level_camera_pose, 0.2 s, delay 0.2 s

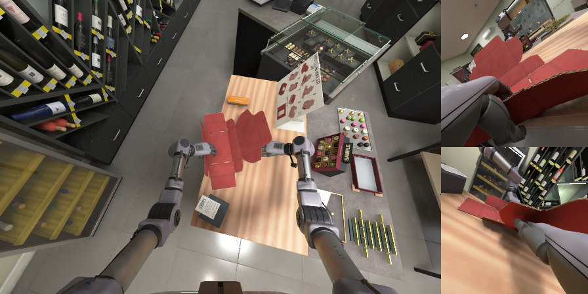R 253 804 302, -24 97 1, -91 -22 35, 29, tips 55 104 74, 30 142 98, 5 154 102, -20 144 98, -44 122 85. L -65 839 315, 28 96 9, -92 29 -27, 39, tips 15 -19 124, 23 -74 126, 5 -73 125, -13 -74 122, -34 -75 110. Base. Head 0 66. Camera 1729, 0 91 41, 100 0 0
R563701325476597501409478535029t500500500i500500500m500500500r500500500l500500500 L484710329528596509408529473039t500500500i500500500m500500500r500500500l500500500 B500500500 E500500

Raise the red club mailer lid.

R548698329489599493403491524030i500503496l500499500 L484712328526596508408527473042t500501500i500499499m500495502l500501500
